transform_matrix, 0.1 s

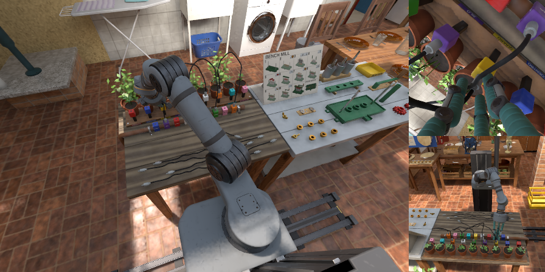R 767 171 129, 56 -12 -82, -81 13 -57, 27. Base. Head -17 54. Camera 10 147 790, 56 -17 -81, -29 -96 0
matrix: -0.181 -0.807 0.562 0.767 -0.983 0.133 -0.125 0.171 0.026 -0.575 -0.818 0.129; gripper: 0.027
base: 0.000 0.000 0.000
head: -0.296 0.942

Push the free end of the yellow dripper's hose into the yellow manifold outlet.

matrix: -0.180 -0.807 0.562 0.752 -0.983 0.133 -0.125 0.174 0.026 -0.575 -0.818 0.151
